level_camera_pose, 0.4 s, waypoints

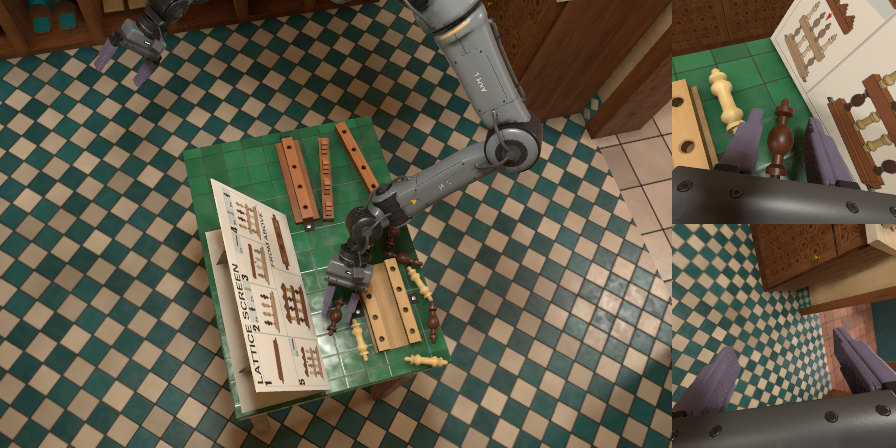R -409 1235 884, -60 64 -48, -66 -73 -15, 94. L 112 1313 335, -22 64 -74, -96 0 28, 42. Base. Camera 2156, 8 92 38, 100 -8 0
R398809471440564452434427485094 L528828334478564426404500528042 B500500500

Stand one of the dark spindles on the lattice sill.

L528834333
